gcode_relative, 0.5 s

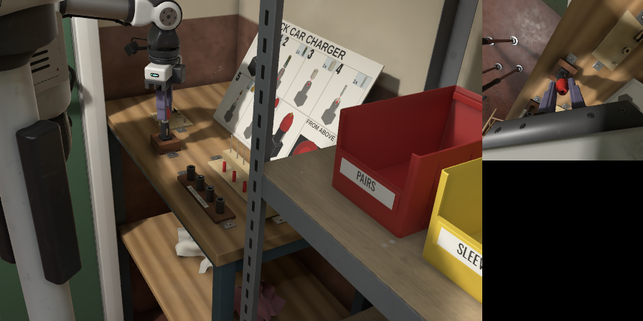R 717 114 941, -2 0 -100, 96 26 -2, 23. Base. Camera -182 -533 1447, 78 39 -49, 47 -88 5

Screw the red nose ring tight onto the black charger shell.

G91 G1 X-0.2 Y0.1 Z-10.2 A0.0 B0.0 C0.0 S17.6
